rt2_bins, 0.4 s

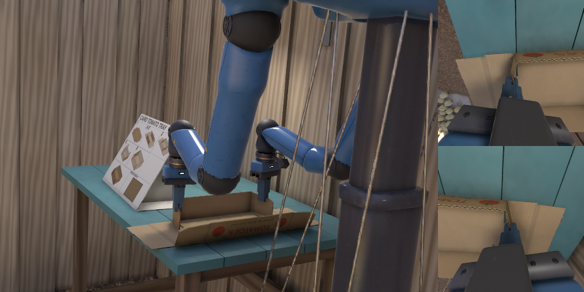R 540 -158 66, -1 -1 -100, 32 -95 0, 2. L 519 158 66, 0 0 -100, -19 -98 0, 2. Base. Camera -868 796 527, 86 -48 -17, -47 -88 7

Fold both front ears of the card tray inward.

0 126 141 127 127 126 68 255 128 116 128 127 127 188 254 128 128 128
